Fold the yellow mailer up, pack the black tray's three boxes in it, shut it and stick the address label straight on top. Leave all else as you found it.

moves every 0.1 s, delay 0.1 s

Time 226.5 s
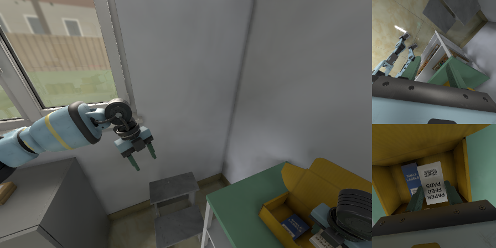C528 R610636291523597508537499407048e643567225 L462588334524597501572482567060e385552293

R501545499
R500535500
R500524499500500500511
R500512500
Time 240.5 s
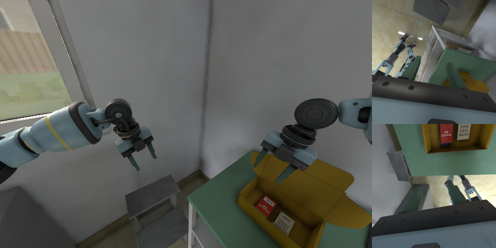C528 R562583317476597503567519428059e621512252 L462588334524597501572482567060e386552297

B511517421
B511517419
B511517419
B511517420
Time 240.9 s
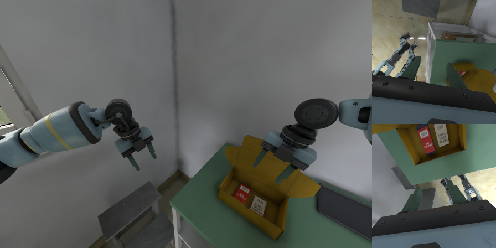C528 R562583316476597503567519428059e621512252 L462588334524597500572482567060e387552297

B511517420
B510517422
B510517425
B509515430
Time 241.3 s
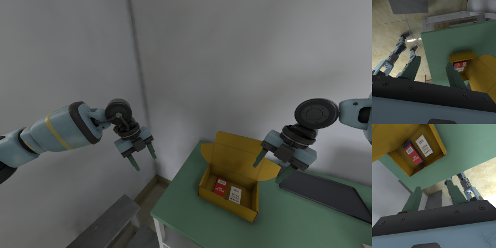C528 R562583316476597503567519428059e621512252 L462588334524597500572482567060e386552297

B508514436
B507513442
B507511449
B506509456
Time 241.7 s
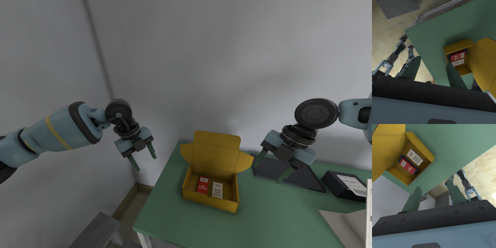C528 R562583316476597503567519428059e621512253 L462588334524597500572482567060e386552296

B504508465
B503506473
B502504482
B501502491
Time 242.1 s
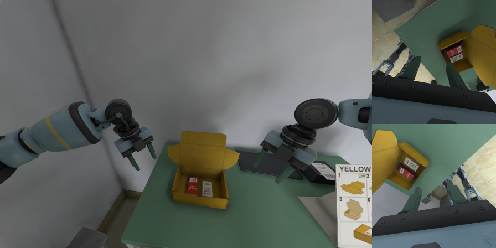C528 R562583316476597503567519428059e621512254 L462588334524597501572482567060e385552294

hold
hold
hold
R500505500499500500500 L500506500499500500500e501509503
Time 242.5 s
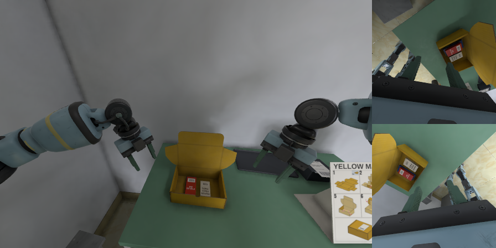C528 R562583316476597503567518428059e620512255 L462588334524597501572482567060e385552293

R500515501e499506506 L500515501498500500500e501525507
R500525502498500500500e500512508 L500525501e501539511
R500526502e502517507 L500527501499500500500e500543511
R500525500e503519504 L500525500e500541510
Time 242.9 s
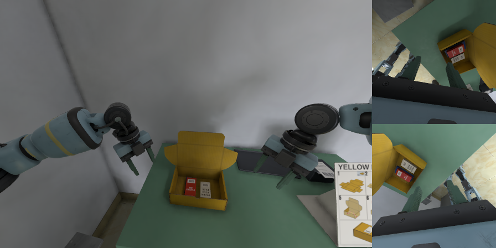C528 R562586311476597500567517427059e620511252 L461592329524597498572484568060e385561291

R500521499e503519502 L500521499501500500500e500537509
R500519499e504520501 L500519499e500534508
R500517499e503519500 L500517500501500500500e501531508
R500517500501500500500e502518499 L501517500e502531507
